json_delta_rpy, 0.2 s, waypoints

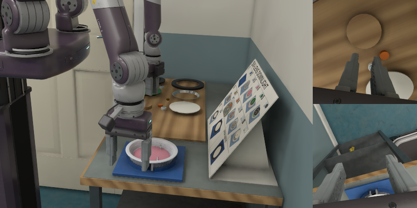R 398 -430 137, 0 0 -100, -99 15 0, 70. L 371 222 86, 1 -1 -100, 57 82 0, 24. Base. Camera 527 -1125 553, -9 93 -36, 99 11 4

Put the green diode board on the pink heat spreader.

{"right": {"position": {"x": 0.2, "y": 0.1, "z": 0.1}, "rotation": {"roll": -0.1, "pitch": 0.0, "yaw": 0.0}}, "left": {"position": {"x": -11.0, "y": 60.4, "z": -3.6}, "rotation": {"roll": 0.5, "pitch": 0.3, "yaw": 10.8}}}
